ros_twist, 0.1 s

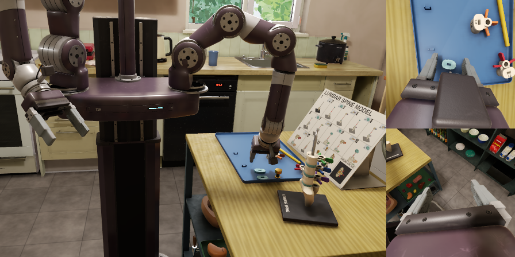R 298 -164 303, 58 53 -62, 74 -65 13, 94. L 34 495 58, -52 15 -84, 28 96 -1, 61. Base. Camera 1101 -48 627, -90 23 -36, 22 97 4

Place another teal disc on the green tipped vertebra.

right_twist: {linear: {x: 0.000, y: 0.000, z: 0.000}, angular: {x: 0.00, y: 0.00, z: 0.00}}
right_gripper: {position: 0.094}
left_twist: {linear: {x: 0.000, y: 0.006, z: -0.110}, angular: {x: 0.00, y: 0.00, z: 0.00}}
left_gripper: {position: 0.061}
cmd_vel: {linear: {x: 0.000, y: 0.000}, angular: {z: 0.00}}
